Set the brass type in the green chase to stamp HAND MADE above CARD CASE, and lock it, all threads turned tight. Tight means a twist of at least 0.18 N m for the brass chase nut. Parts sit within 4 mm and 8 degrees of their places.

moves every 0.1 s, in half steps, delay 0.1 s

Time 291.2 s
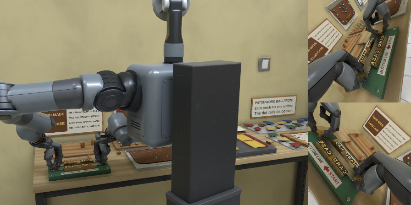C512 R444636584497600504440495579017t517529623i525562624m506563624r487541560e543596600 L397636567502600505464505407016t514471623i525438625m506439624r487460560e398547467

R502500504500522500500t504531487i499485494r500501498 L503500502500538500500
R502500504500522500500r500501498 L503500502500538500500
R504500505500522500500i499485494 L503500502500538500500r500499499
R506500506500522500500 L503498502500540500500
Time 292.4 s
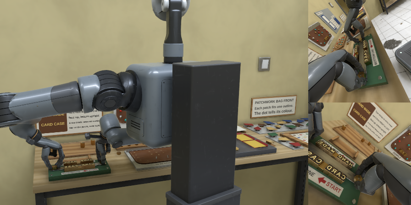C512 R444636584498600505467495594016t514529623i525561624m506563624r486543556e536600592 L397637567504600504421506439016t518470623i525437625m506439624r486457556e396555476

R507500504500532500500e476504478 L504498501500530500500t501466486
R507500504500530500500e477504480 L504498501499530502500
R507500504501520498500 L504498501499520502500
R508500503501510498500t510532487
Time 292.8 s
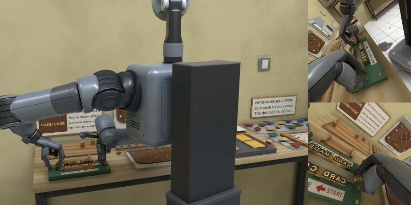C512 R444636584499600505487495599016t513529623i525561624m506563624r486543556e532601587 L397637567504600503410505457016t518470624i525437625m506439624r486457556e396558481

hold
Lt500467486
Rt508524492i499489496m500489495 Lt499474491i499515495m500510496
Rt503509498i500496499m500496499 Lt499491498i500505499m500504499
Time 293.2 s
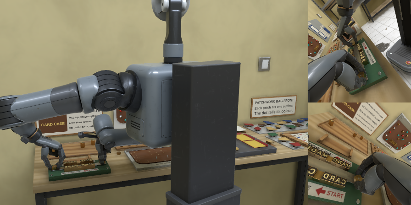C512 R444636584499600505489495599017t514529623i525561624m506563624r486543556e532601587 L397637567504600503410505458016t518471624i525437625m506439624r486457556e396558481

Rt500499500i500501500m500501500 Lt500501500i500499500m500499500
Rt500499500i500501500 Li500499500
Rt500499500i500501500m500502500 Lt500501500i500498500m500498500
R502500501t500499500i500501500m500503500 Lt500501500i500497500m500497500
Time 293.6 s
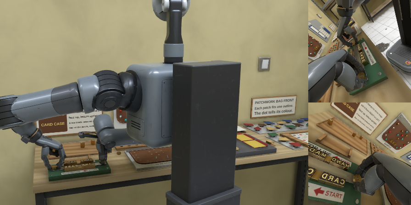C512 R445636584500600505490495599022t514526623i525564624m506564624r486543556e532601587 L398636567504600502409505458021t518474624i525436625m506437624r486457556e396558481

R500500500t500498499i500502499m500503500 L500500500t500503499i500495500m500494500r500501502
Rt500498499i500502499 Lt499502499r500501505
Lt499501499r500501505
Rt501499500m500501500r500499503 Lt499499500r500501505
